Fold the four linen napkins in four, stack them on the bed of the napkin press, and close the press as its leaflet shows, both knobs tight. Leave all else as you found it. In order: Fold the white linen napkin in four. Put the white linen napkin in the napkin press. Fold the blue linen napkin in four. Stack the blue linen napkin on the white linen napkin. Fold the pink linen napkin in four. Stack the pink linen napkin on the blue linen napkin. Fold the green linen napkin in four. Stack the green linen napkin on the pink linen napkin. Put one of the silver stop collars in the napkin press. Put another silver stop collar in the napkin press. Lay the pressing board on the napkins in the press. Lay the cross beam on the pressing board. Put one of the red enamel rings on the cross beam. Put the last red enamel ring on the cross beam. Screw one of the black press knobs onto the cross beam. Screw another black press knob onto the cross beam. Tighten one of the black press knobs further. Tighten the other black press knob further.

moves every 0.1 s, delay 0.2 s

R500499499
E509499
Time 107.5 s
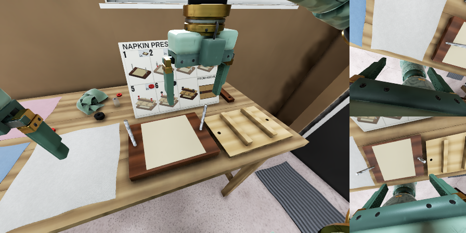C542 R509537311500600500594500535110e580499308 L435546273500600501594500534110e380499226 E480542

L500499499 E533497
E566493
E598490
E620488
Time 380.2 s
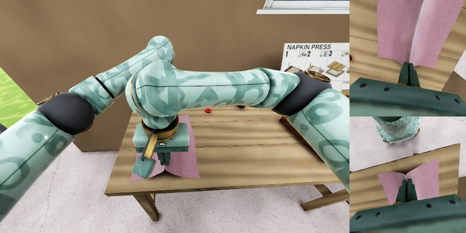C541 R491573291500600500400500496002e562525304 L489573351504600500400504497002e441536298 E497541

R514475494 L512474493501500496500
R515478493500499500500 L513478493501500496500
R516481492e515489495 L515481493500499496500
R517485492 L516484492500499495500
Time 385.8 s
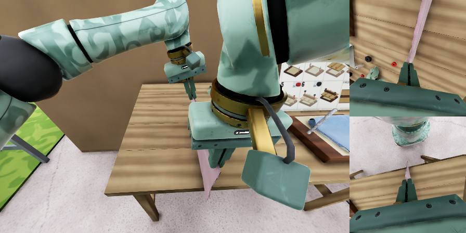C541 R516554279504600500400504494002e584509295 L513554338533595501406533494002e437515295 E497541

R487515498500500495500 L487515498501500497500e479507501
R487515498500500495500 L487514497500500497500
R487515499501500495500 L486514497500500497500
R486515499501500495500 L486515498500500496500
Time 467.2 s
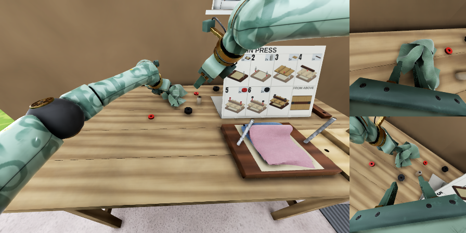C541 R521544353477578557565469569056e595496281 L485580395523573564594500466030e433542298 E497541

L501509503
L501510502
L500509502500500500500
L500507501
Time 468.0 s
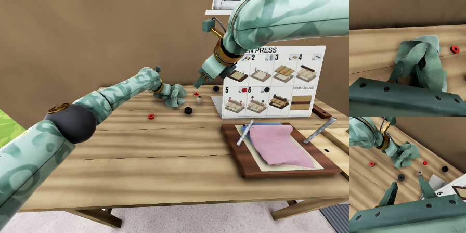C541 R521544353477578557565469569056e595496281 L486587398524573564593500464026e439546298 E497541

hold
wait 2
L500500500
L500501500
L500502499
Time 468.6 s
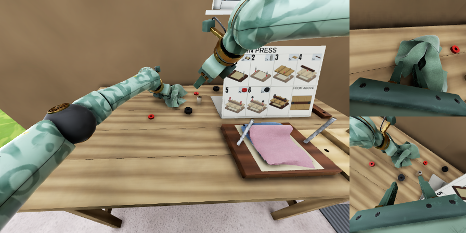C541 R521544353477578557565469569056e595496281 L486587398524573564593500464027e439546298 E497541

L500503499
hold
hold
hold
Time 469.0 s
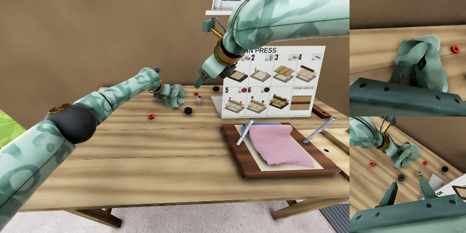C541 R521544353477578557565469569056e595496282 L486587398524573564593500464027e439546298 E497541

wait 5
L500503499499500500495
hold
hold
hold
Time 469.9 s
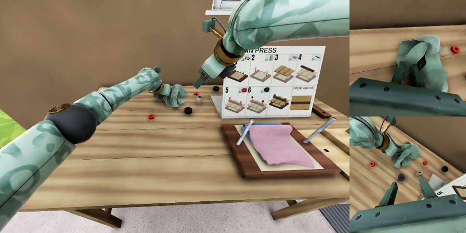C541 R521544353477578557565469569056e595496282 L486587398524573564593500464022e439546298 E497541

L500502499500500500494
hold
hold
L500503499
L500503499499500500496
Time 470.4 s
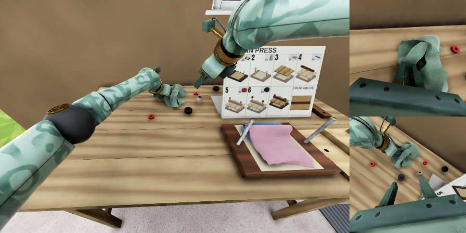C541 R521544353477578557565469569056e595496282 L486587398524573564593500464016e438546298 E497541

hold
hold
hold
L500503500499500500494
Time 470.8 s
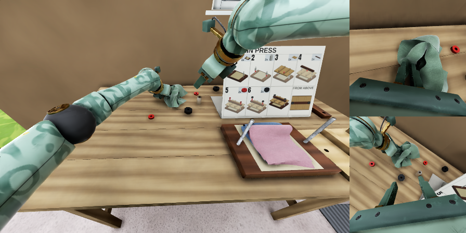C541 R521544353477578557565469569056e595496282 L486587398524573564593500464012e438546298 E497541

L500503500499500500494
L500503499500500500495
hold
hold
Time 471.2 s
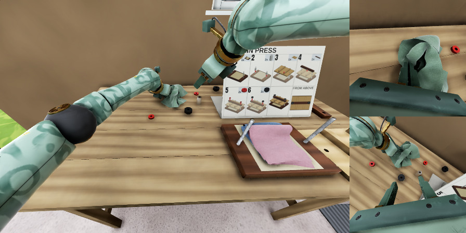C541 R521544353477578557565469569056e595496282 L486587398525573564593500464000e439546298 E497541

hold
hold
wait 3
L498503498
L494502497
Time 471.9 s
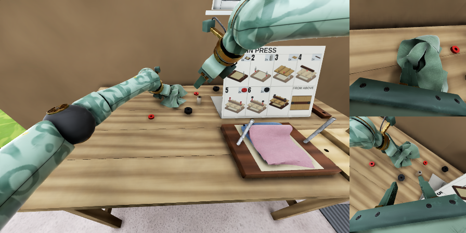C541 R521544353477578557565469569056e595496282 L486587398525572565593500464000e438546298 E497541

L487502495
L481502492
L479502490
L479502489
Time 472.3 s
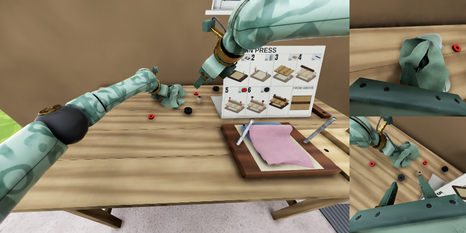C541 R521544353476578557565469569056e595496282 L482587396525572564593500464000e433547298 E497541

L480502489
L479502489
L479502489
L480503488
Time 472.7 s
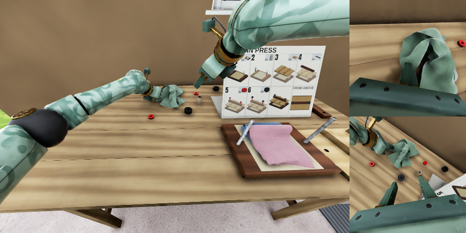C541 R521544353476578557565469569056e595496282 L472587391525572565593500464000e418548295 E497541

L481503487
L481502487
L481502487
L481502486
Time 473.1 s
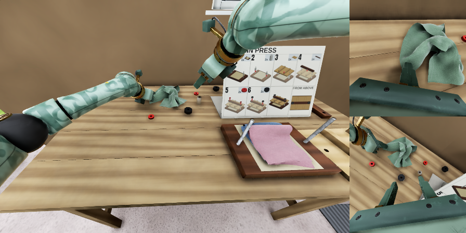C541 R521544353476578557565469569056e595496282 L464587386525572565593500464000e408549292 E497541

L481502485
L482503485
L483502485
L483502485
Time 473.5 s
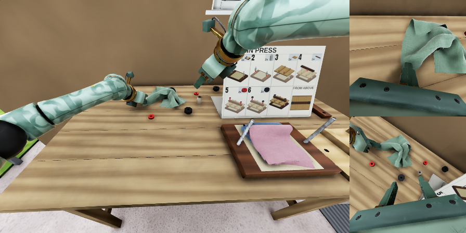C541 R521544353476578557565469569056e595496282 L456587380525572565593500464000e398549287 E497541

L482503484
L483502483
L484502483498500501500
L483502483
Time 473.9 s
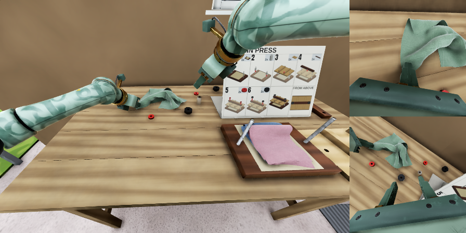C541 R521544353476578557565469569056e595496282 L449587374525572565593500464000e390549281 E497541

L485502484
L489502487
L494502492
L497502496
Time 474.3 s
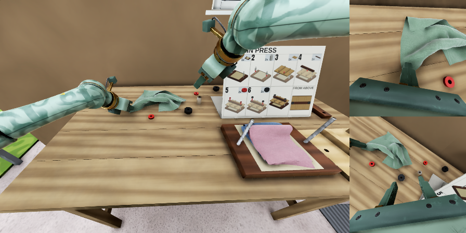C541 R521544353476578557565469569056e595496282 L444587367524573564593500464000e384549276 E497541

hold
hold
hold
L499502495
L497502491
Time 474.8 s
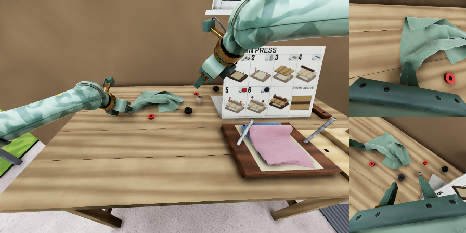C541 R521544353477578557565469569056e595496282 L443587366524573564593500464000e383549275 E497541

L496502486
L495502482
L495502480
L495502480
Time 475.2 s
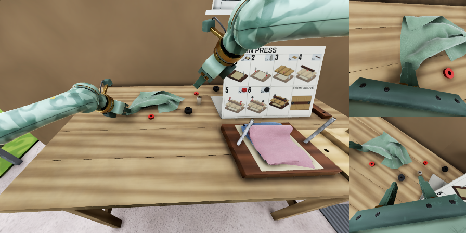C541 R521544353476578557565469569056e595496281 L442587362524573564593500464000e381549273 E497541

L494502480
L494502480
L495502480
L495502481
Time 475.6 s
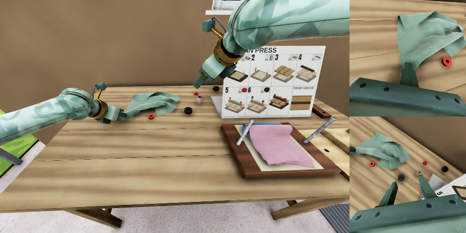C541 R521544353476578557565469569056e595496282 L439587353524573564593500464000e375548265 E497541

L496502484
L497502488
L498502493
hold
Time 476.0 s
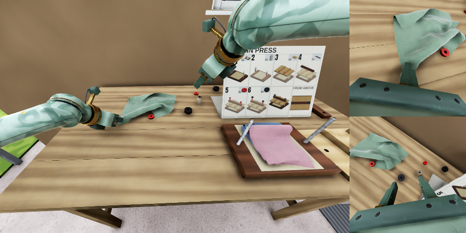C541 R521544353476578557565469569056e595496282 L437587346524573564593500464000e372548260 E497541

hold
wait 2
L500494499498500500510
L500489498496500501514
L500483499494500503500
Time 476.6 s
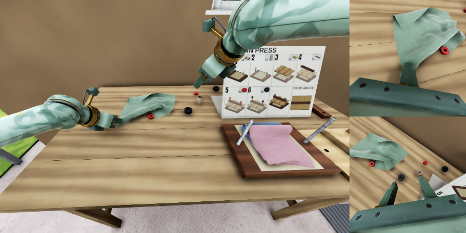C541 R521544353477578557565469569056e595496281 L437586345524574563593500464010e371547260 E497541

L500480499491500504509
L501480500488500505500
L500482500486500505509
L501484500485500506500
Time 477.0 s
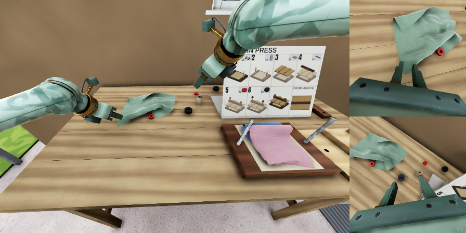C541 R521544353477578557565469569056e595496281 L437579345521581555593500464023e373543264 E497541

L501485501485500506509
L502487503485500506500
L502490503485500506505
L502493502488500505500
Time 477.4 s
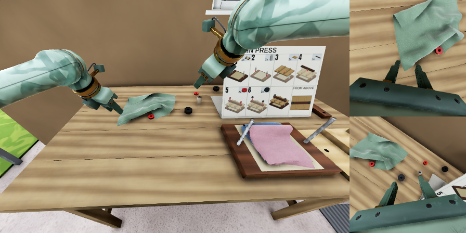C541 R521544353477578557565469569056e595496281 L438572346513594532593500464041e383533275 E497541

L501496502492500503500
hold
L500499500499500501500
hold
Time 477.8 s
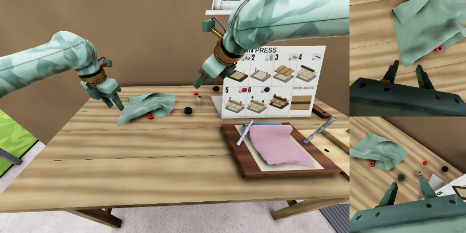C541 R521544353477578557565469569056e595496281 L438570347508598519593499464046e389529280 E497541

hold
hold
L501500500 B500501500
L504499500 B499502501
L506499501 B499504501
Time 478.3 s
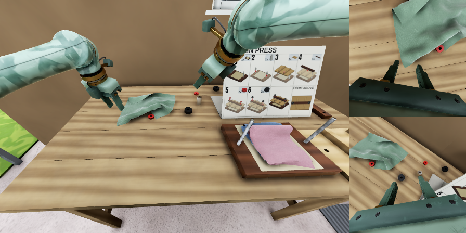C541 R521544353477578557565469569056e595496281 L438570347507598519593500464046e389529281 E497541

L508499502 B499506502
L510500503500501500500 B498508503
L511500503 B498509503
L513499503 B498510503
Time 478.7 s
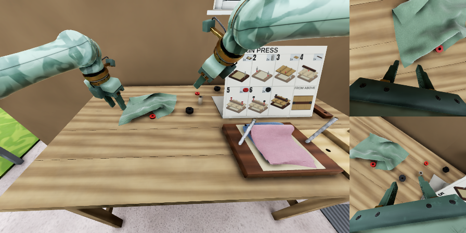C541 R521544353476578557565469569056e595496281 L441570348507598519593500464046e391528282 E497541

L516499504501501500500 B497511503
L516499505 B497512504
L517499505500501500500 B497513505
L518500505 B496514505
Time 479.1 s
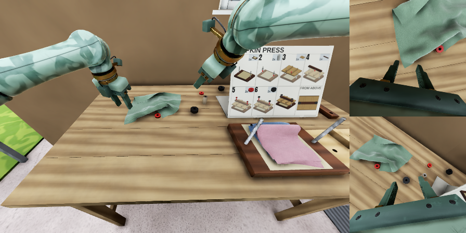C541 R521544353477579557565469569056e594496281 L448570350508598519593500462046e396528286 E497541

L519500505500501500500 B496515504
L520499505 B496516504
L521499506501501500500 B496516505
L520499505 B497515505
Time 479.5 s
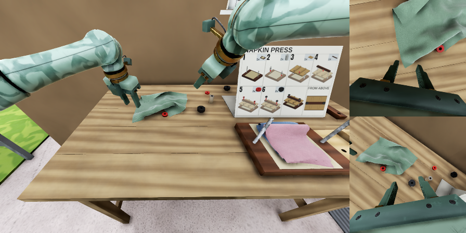C541 R521544353477578557565469569056e594496281 L456570353508598518592500461046e403528290 E497541

L520499505500501499500 B497515505
L521499505 B496515505
L519499504500501500500 B496515505
L518499504501501500500 B497514505
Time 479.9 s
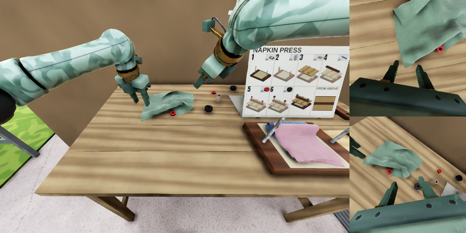C541 R521544353477579557565469569056e594496281 L465570355508598518592500460046e411527293 E497541

L517500505501501500500 B497513504
L516500504500501500500 B497512504
L515498502 B497510503
L513498502 B498509503
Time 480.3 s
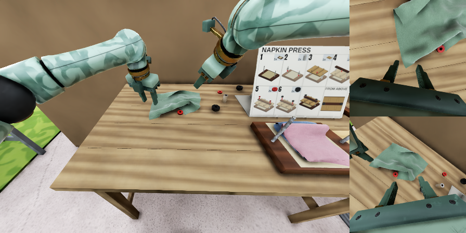C541 R521544353477579557565469569056e595496281 L473570358508598518591500459046e419527295 E497541

L510499502501501500500 B498508503
L508500502 B498506502
L506499501 B499505501
L505499501500500500500
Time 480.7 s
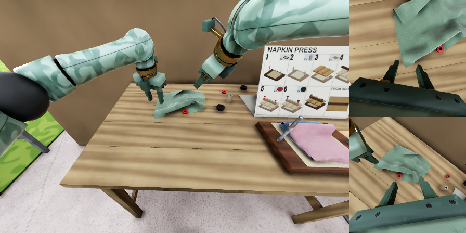C541 R521544353477579557565469569056e595496281 L478570359509598518591500458046e424527296 E497541

hold
hold
hold
hold
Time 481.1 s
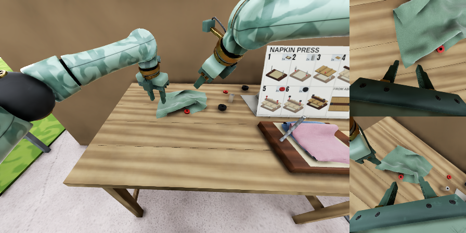C541 R521544353477579557565469569056e595496281 L480570359509598518590500457046e426527297 E497541

hold
L500499499
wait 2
R500503501498503500500 L500500499
R500507503496506501497 L501501500499501501500
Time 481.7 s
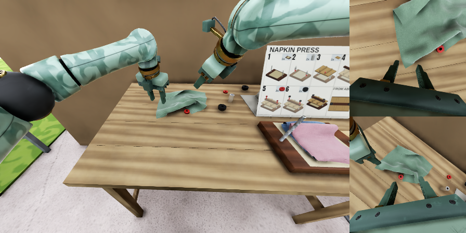C541 R521544353477578557565469569056e595496281 L480570359509598518591500458046e426527297 E497541

R500512505494509502500 L501503500498501501500
R501516506492512502500 L501504500498501501500
R501517507491513502500 L501504500498501501500
R501516507492513502500 L501503499497501501500
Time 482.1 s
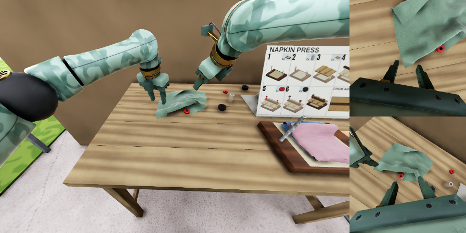C541 R522549355482583553575477562053e591496284 L480571359508598516590500456046e428528297 E497541

R501516507492513502500 L501503499497501502500
R500517507491512502497 L501504500498501502500
R500517507491512502500 L501504500498501501500
R501517507492513502500 L501504500498501501500
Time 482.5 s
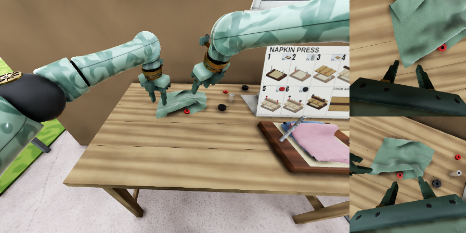C541 R522556358488589545585486550052e585497288 L481573359506599512589500455046e430528298 E497541

R501516507492513502500 L501504500498501502500
R501516507492513502500 L501503499498501502500
R501516507492513502500 L501503500498501501500
R500516507492512502497e489518512 L501504500498501501500
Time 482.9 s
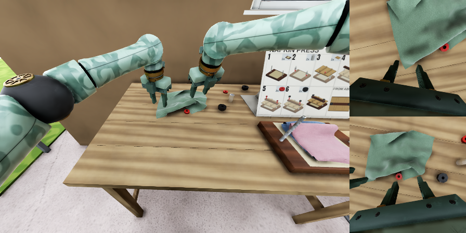C541 R522565362494594533595495531050e577502293 L481575360504600508589501454046e435529298 E497541

R500516507492512502500e490524513 L501504500498501501500
R501516507492512502500e489523512 L501503500498501501500
R500514506493510502500 L501502500498501501500
R500509504495507501500 L501501499
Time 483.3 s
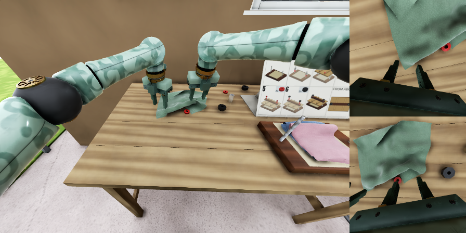C541 R522573365496598521599501513047e572511299 L481578360502600505588500452046e439531298 E497541

R500504501498504501500 L500501499499500501500
hold
L501499499
hold
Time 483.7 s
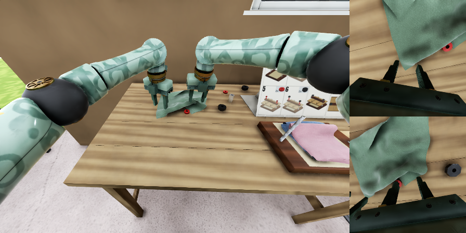C541 R522576367496599517600503505047e569514300 L482578360501600503588500452046e441531298 E497541

hold
hold
R502502500499500499500 L500501500e497504503
R503505500498500499497 L500503501
R503510502497500499500 L500506502499500500500
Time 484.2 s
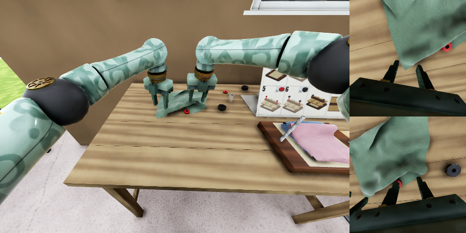C541 R522576367496598517600503506047e569514301 L482578360501600503588500452046e441531298 E497541

R504509502496500499500 L501506501499500501497
R503512501496500499500 L501509500499501501500
R501514502496500499500 L500511501499500501500
R500514502496500499500e491518506 L501512501499500500500
